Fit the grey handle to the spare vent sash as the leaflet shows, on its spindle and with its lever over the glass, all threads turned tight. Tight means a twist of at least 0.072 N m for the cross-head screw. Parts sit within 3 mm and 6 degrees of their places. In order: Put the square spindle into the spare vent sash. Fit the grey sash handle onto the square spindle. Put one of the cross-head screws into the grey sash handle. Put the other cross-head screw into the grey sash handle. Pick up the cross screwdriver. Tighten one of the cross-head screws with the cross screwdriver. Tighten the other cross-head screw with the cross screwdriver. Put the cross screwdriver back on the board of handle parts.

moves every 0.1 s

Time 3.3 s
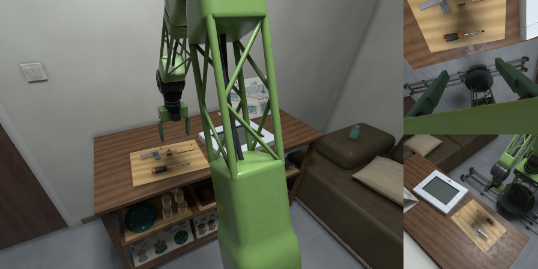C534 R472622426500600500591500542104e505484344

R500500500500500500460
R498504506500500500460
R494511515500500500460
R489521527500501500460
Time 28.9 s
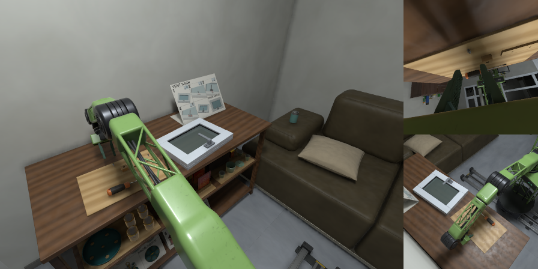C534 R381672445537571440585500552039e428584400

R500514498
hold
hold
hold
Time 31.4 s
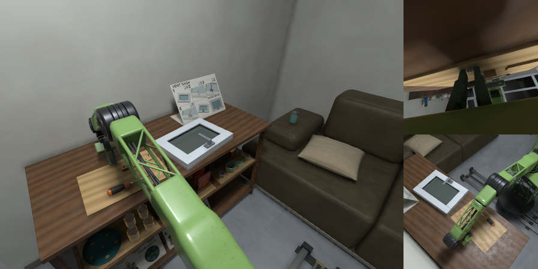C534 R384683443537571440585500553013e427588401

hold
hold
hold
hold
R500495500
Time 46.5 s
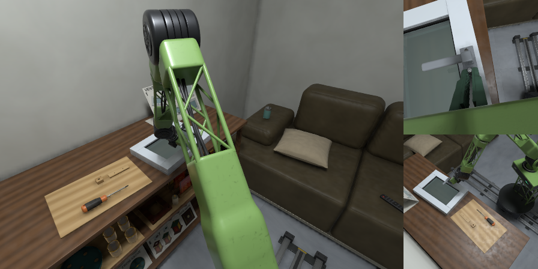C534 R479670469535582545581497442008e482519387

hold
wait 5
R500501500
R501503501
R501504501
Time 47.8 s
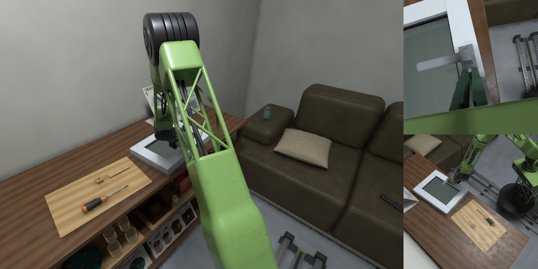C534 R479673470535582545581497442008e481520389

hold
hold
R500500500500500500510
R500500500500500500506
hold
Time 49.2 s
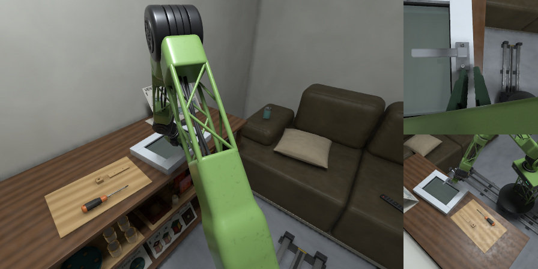C534 R481668464537587533590476463014e484516386

R509500495483486491500
R509500495482485490500
R510500495481484490500
R510500495479482489500
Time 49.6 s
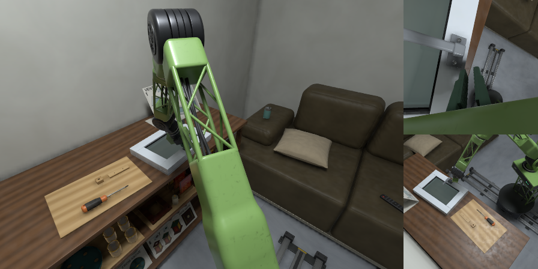C534 R485668462544588518590457493014e484519388

R511499494477480488500
R511500494475479486500
R513500494474478485500
R512500495473477485500
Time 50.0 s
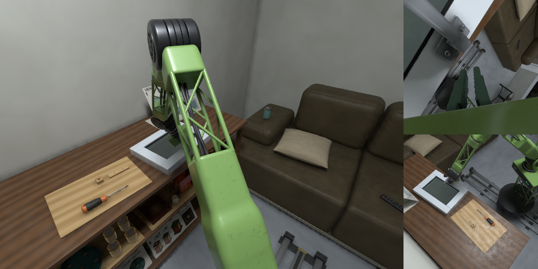C534 R490668459558581502574446539014e482525393

R513499495473477485500
R513499495473477485500
R514498495473477485500
R514498495473477485500
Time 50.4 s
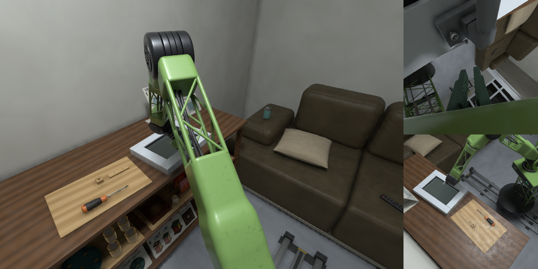C534 R496667457575566495541459581014e477532398

R513499495474478485500
R513499496476480487500
R513499496479482489500
R512499496484486491500
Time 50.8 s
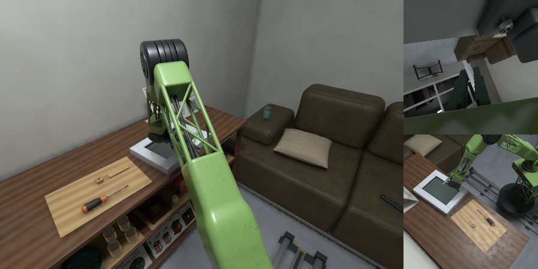C534 R502667455587548500507488599014e473537401

R509500497488489493500
R506500498493494495500
R502499499498498498500
hold
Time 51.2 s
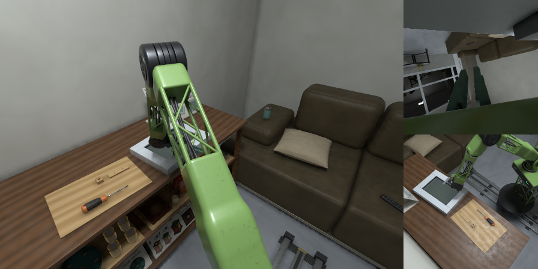C534 R505667454591542504496500600014e472539401

hold
hold
B500500506
B500500516
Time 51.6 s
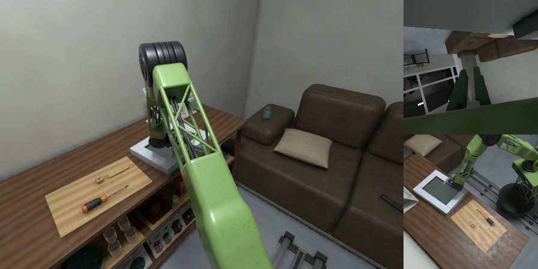C534 R505666454591542504496500600014e472539401

B500500527
R500500500 B500500538
B500500549
B500500558
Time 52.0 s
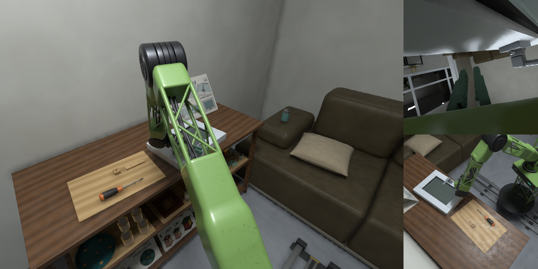C534 R505667454591542504496500600014e472539401

B500500564
B500500569
B500500573
B500500576
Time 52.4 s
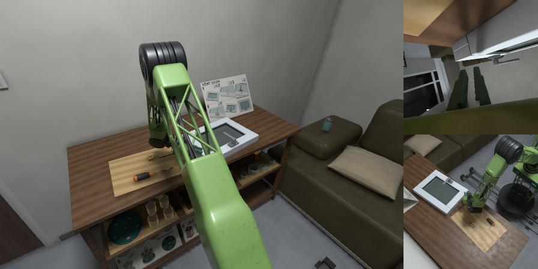C534 R505666454591542504496500600014e472539401

B500500576
B500500573
B500500569
B500500564
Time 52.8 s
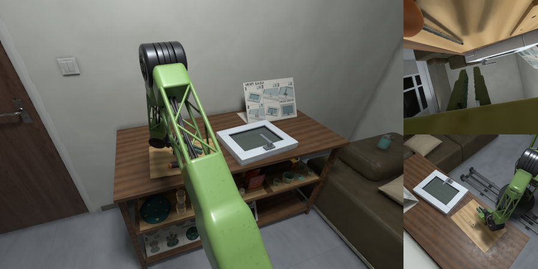C534 R505666454591542504496500600014e472539401

B500500557
B500500548
B500500538
B500500527
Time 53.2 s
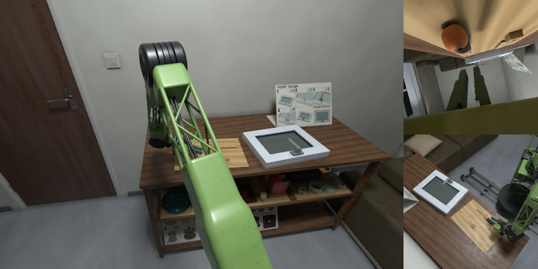C534 R505666454591542504496500600014e472539401

B500500515
hold
hold
R500500500500500500530 B500500500
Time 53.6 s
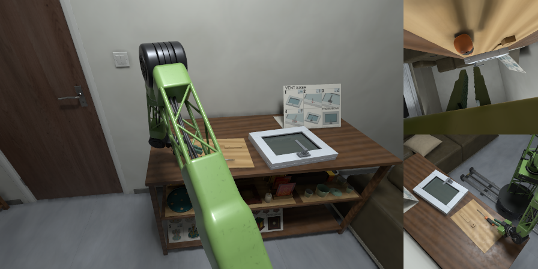C534 R505666454591542504496500600014e472539401

hold
hold
hold
hold
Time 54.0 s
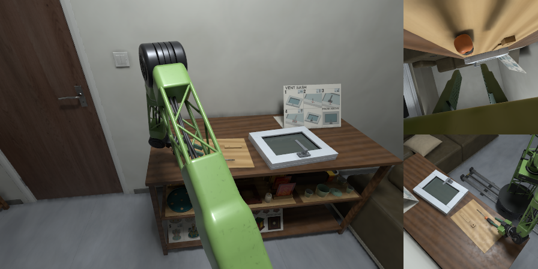C534 R505666454591542504496500600044e472539401

hold
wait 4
R507510500
R513521501500501500500
R516527502
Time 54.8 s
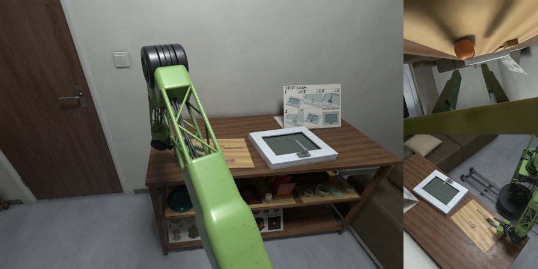C534 R508671454591542503496500600044e473542404

R515526501
R511521500
R507515500
R504508500
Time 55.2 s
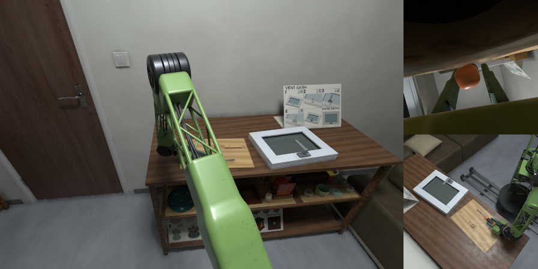C534 R513680455591542503497500600044e474548409

hold
hold
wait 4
R500500500500500500460
R500500500500500500460
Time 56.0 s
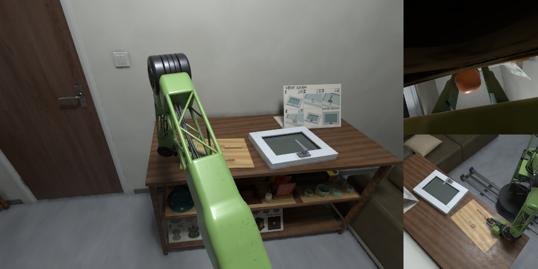C534 R513681455591542503497500600042e474549410

R500500500500500500460
R500500500500500500467
hold
hold
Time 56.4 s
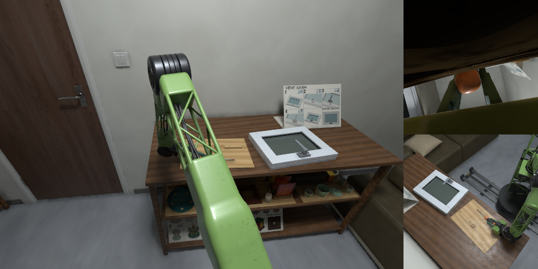C534 R513681455591542503497500600033e474549410

R500494500500500501500
R500483500499500502500
R498469500498498506500
R495459499497497511500
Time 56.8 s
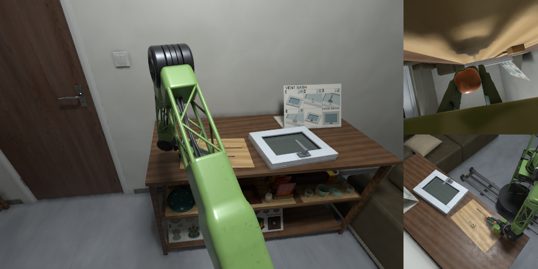C534 R513671455587548504494502600033e477541405

R492453496495496515500
R487454495493495517500
R480455493493494520500
R471457490492493524500
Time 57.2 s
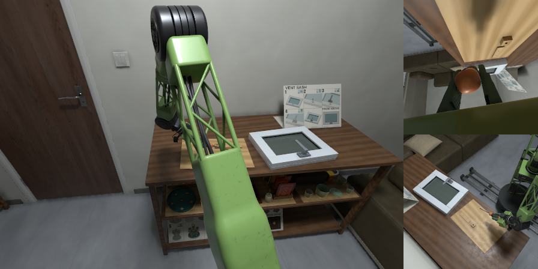C534 R505651452570571505484509598033e486517387

R463461486491493526500
R455470484490492527500
R453479483490492527500
R455487483491493525500
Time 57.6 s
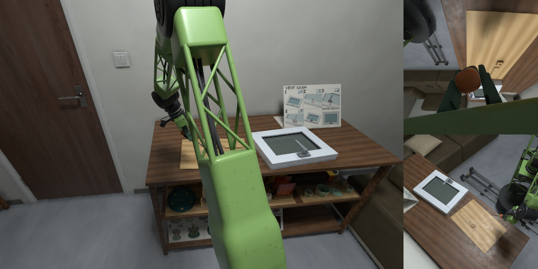C534 R486639445536593499468513594033e494501370

R461493485493495521500
R469497488494496517500
R478499492495497512500
R489501497498499506500
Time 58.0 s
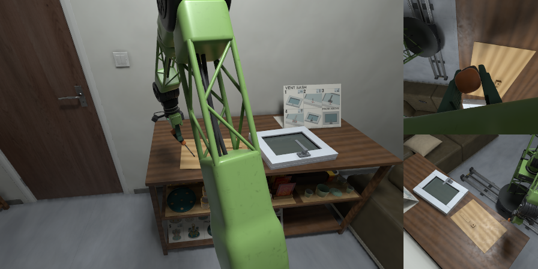C534 R474637440516599494460512591033e496497365

R497501499
hold
hold
hold
hold
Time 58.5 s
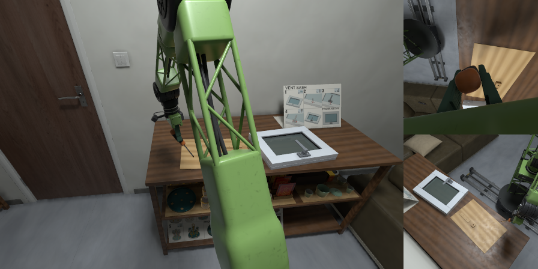C534 R474637440515599494460512591033e496497365

B500500495
B500500484
B500500471
B500500459
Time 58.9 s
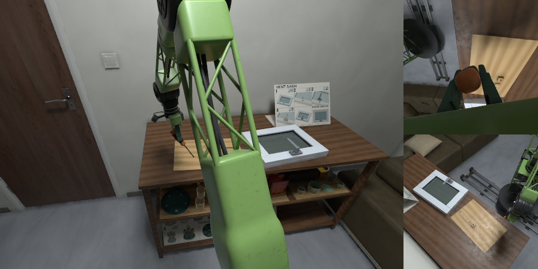C534 R474638440515599494460512591033e495497364

B500500448
B500500439
B500500432
B500500428
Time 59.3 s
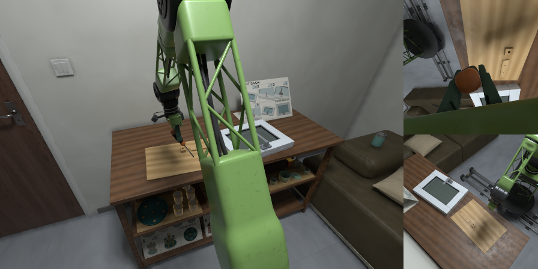C534 R474638440515599493460512591033e494497364

B500500427
B500500428
B500500431
B500500436
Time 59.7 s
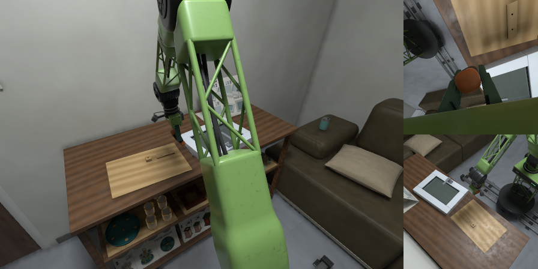C534 R474638440515599493460512591033e494497364

B500500444
B500500454
B500500465
B500500478
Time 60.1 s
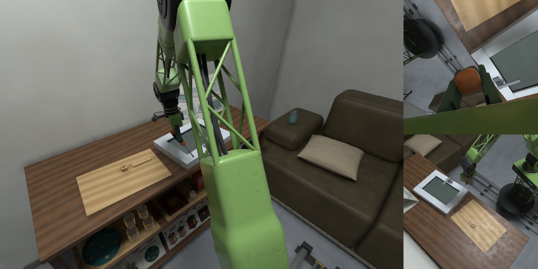C534 R474638440515599493460512591033e495497365

B500500491
hold
hold
R489500496498498505500 B500500499
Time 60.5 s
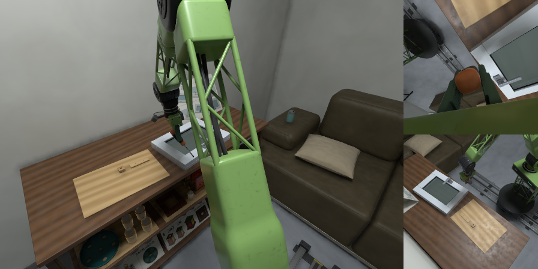C534 R473638440514599493459512591033e496497365

R477500491496497511500
R466500486495495516500
R457501483493494520500
R450502481492494522500
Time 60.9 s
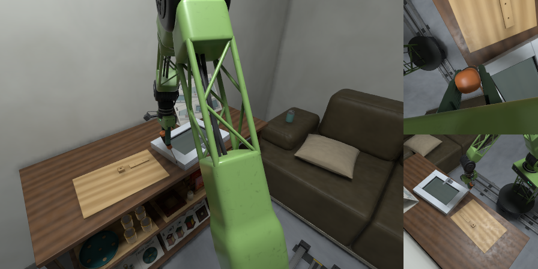C534 R457638433490598485450508586033e496497365

R448504480492494522500
R451505480493494519500
R456507482494495516500
R465512486496496513500
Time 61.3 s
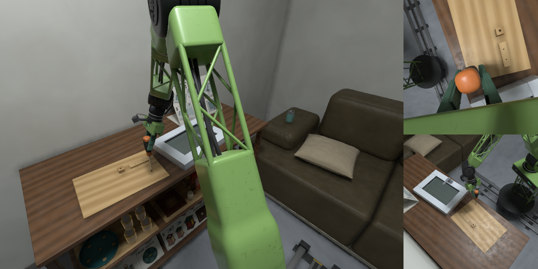C534 R436641425467591474441502581033e491500368

R474515490497498509500
R485515494498499505500
R494515497499499503500
R499511499
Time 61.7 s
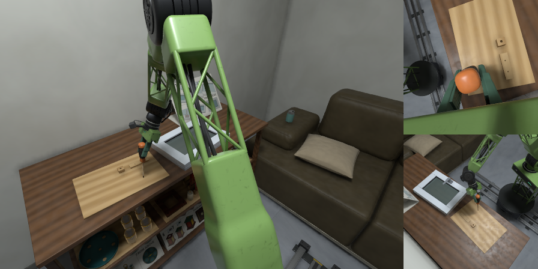C534 R431648423461587471440499580033e488504372

R500508500
R499507499
R499507499501500499500
R501507500504500494500
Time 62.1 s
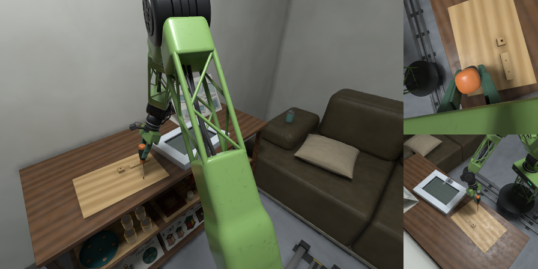C534 R431649423462588472440499580033e487505374

R502508502508500489500
R502508502510500486500
R503507503511501485500
R503507503511501485500
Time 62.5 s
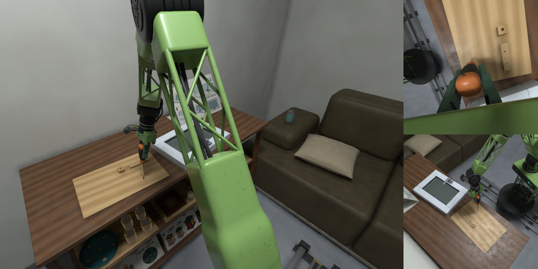C534 R432650424479597485440500580033e483503368

R503506502510500486500
R501505502507500491500
hold
R501503501500500500500
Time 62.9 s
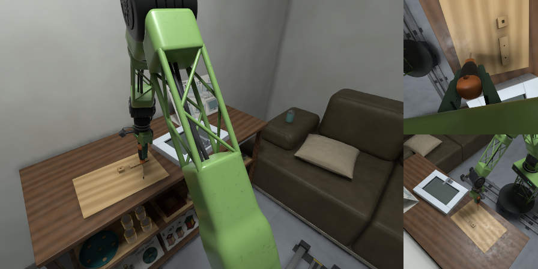C534 R433650424488599492440500580032e480501364

R500502500499500501500
R500497500
R501492500
R502485501
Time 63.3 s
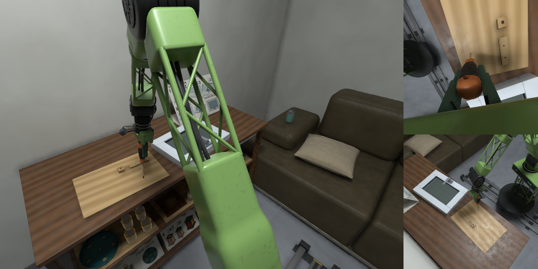C534 R433648424488599491440500580032e481501363

R502482502500500501500
R501488501
hold
hold
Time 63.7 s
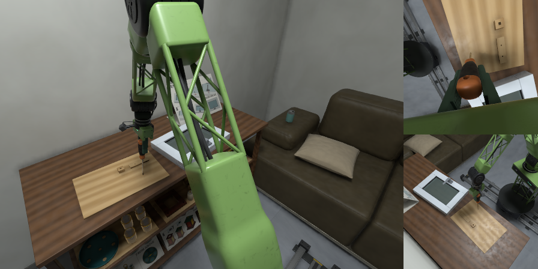C534 R434644425487599491440499580032e483498361

hold
hold
hold
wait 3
R502489501500499500500
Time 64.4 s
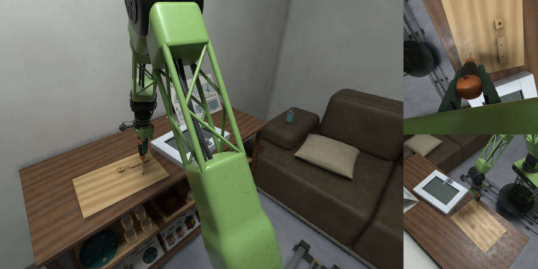C534 R434643425487599491440499580032e483498361

R504477503500497500500
R514469509501494499500
R524468517502491499500
R534473524502489499500
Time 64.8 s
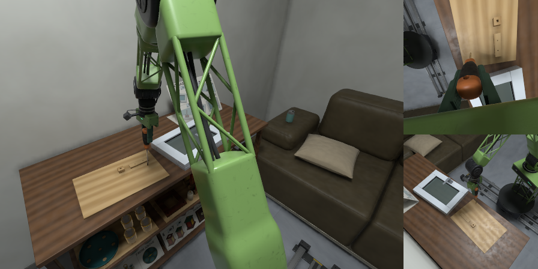C534 R442630430489599492431498572032e489494357

R541480529502487498500
R544488532502485498500
R545492532503484498500
R545496532503484498500
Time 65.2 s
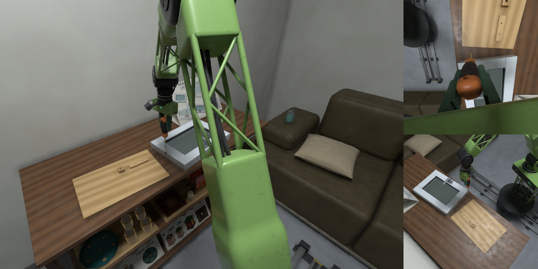C534 R461625444493599493416498554032e498494361

R545498532503483498500
R546500532504483498500
R545501532504484498500
R545502532503485498500
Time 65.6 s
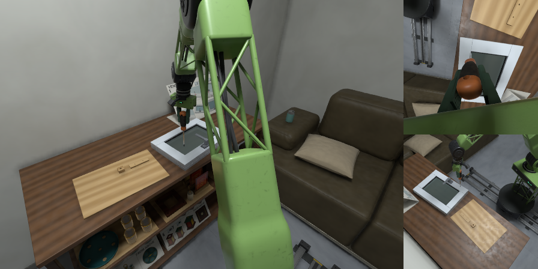C534 R481625459497600496405498531032e507496368

R544504533503485498500
R543504530503487498500
R538506527502490498500
R531511522501493499500
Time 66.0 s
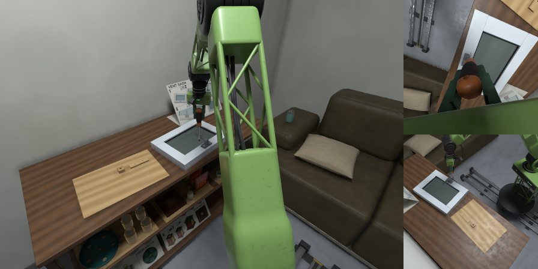C534 R499627472500600499401500514032e515500375

R522515517501495499500
R512516508
R503515502501499500500
R499508500
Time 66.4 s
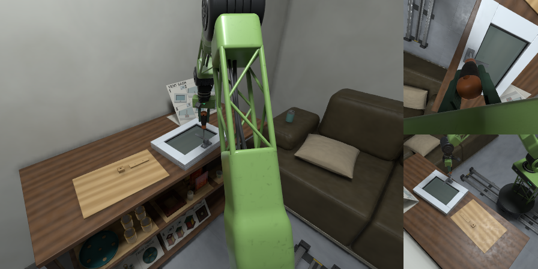C534 R504634475500600500400500510032e518504381

R499502500
hold
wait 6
R500502499
R500504499
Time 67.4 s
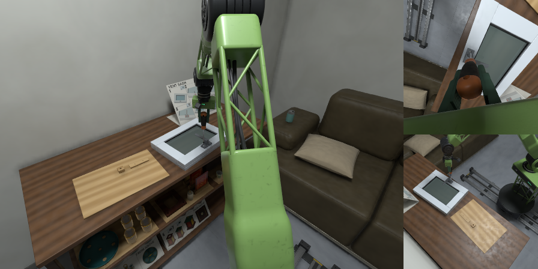C534 R504634475500600500401500510032e517504381

R500505500
R500505500
R500504500
R500503500500503500500
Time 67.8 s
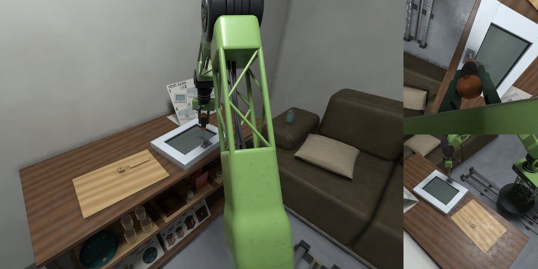C534 R504636475500600500401500510032e517505382

R500503500500517500500
R501503500500532500500
R501503500500539500500
R500502500500540500500
